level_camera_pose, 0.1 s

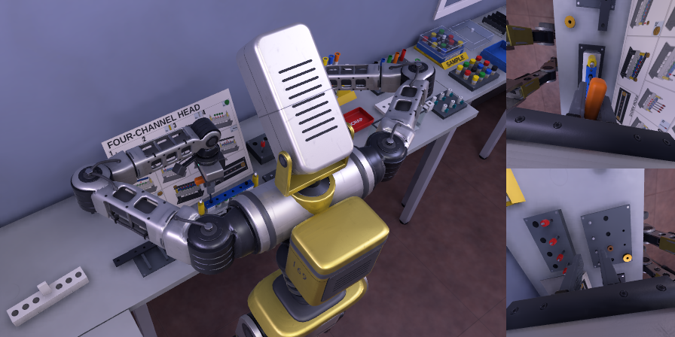R 183 1044 1051, 0 100 0, 56 0 -83, 26. L -91 1025 805, 0 100 0, -43 0 90, 15. Base. Camera 1216, 2 76 65, 100 -3 0
R546761513500600500556500417026 L477756451500600500457500590015 B500500500

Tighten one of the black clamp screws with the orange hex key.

L477756452500600500506500600000
